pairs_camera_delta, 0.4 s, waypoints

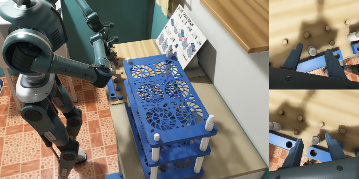R -124 -162 1601, 32 46 83, 68 50 -54, 48. L -156 -254 1705, 40 74 54, -29 66 -70, 48. Base. Camera 1086, -1 -73 -69

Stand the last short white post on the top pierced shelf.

R: position x=-1 y=+13 z=+14 rotation rx=+0.2 ry=-0.6 rz=+0.0 | L: position x=-1 y=+11 z=+9 rotation rx=+0.6 ry=+0.3 rz=-0.3 | base forward=+0 left=+0 turn_left=+0.0
